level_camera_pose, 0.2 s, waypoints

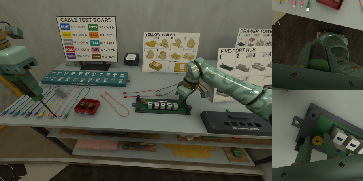R 250 430 375, 0 100 0, -81 0 -59, 27. L -307 203 222, 0 100 0, 100 0 -7, 29. Base. Camera 467, 0 68 74, 100 0 0
R563608344500600500419500441027 L423551306500600500600500493029 B500500500

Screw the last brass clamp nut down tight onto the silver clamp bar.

R562607344499600500419499441036 L423551305500600500600500493019
